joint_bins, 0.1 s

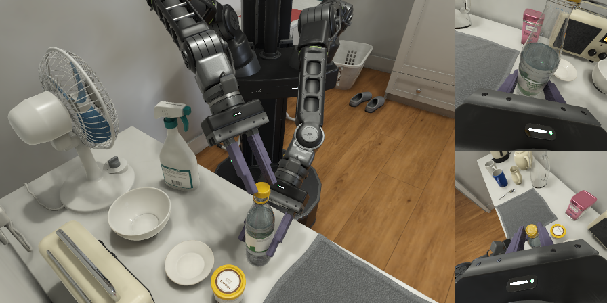R joints 26 44 41 74 140 -33 -11, 769 -172 1033, 63 32 -71, 45 -89 0, 30. L joints -34 83 -33 55 110 21 74, 781 -177 861, 66 -54 -53, -63 -77 0, 57. Torso joints 555. Camera 1159 -246 1437, -77 3 -64, 8 100 -4

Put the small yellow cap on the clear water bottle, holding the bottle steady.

128 128 128 128 128 129 128 57 128 128 128 128 128 128 128 121 128
